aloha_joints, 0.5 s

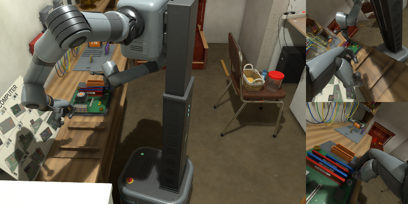R joints -19 0 -59 98 -55 -103 123, 316 -42 65, 20 -2 -98, 32 -94 8, 4, tips 16 36 124, 24 56 126, 6 56 125, -14 43 56. L joints 9 115 -49 122 147 -44 -110, 287 381 157, 0 0 -100, 1 100 0, 16, tips 17 -24 108, 26 -69 109, 6 -44 75, -13 -40 66. Torso joints 762. Base. Camera -325 1048 872, 25 -76 -60, -95 -31 0
[0.153, 1.999, -0.857, 2.129, 2.574, -0.776, -1.922, 0.17, 0.017, -0.024, 0.108, 0.026, -0.069, 0.109, 0.006, -0.044, 0.075, -0.013, -0.040, 0.066, -0.323, 0.005, -1.037, 1.710, -0.957, -1.799, 2.150, 0.04, 0.016, 0.036, 0.124, 0.024, 0.056, 0.126, 0.006, 0.056, 0.125, -0.014, 0.043, 0.056, 0.762, 0.000, 0.000, 0.000]

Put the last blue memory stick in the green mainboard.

[0.153, 1.999, -0.857, 2.129, 2.575, -0.776, -1.922, 0.17, 0.017, -0.024, 0.108, 0.026, -0.069, 0.109, 0.006, -0.044, 0.074, -0.013, -0.040, 0.066, -0.324, 0.005, -1.037, 1.710, -0.957, -1.799, 2.151, 0.15, 0.016, 0.032, 0.124, 0.024, 0.062, 0.125, 0.006, 0.062, 0.124, -0.014, 0.042, 0.061, 0.762, 0.000, 0.000, 0.000]
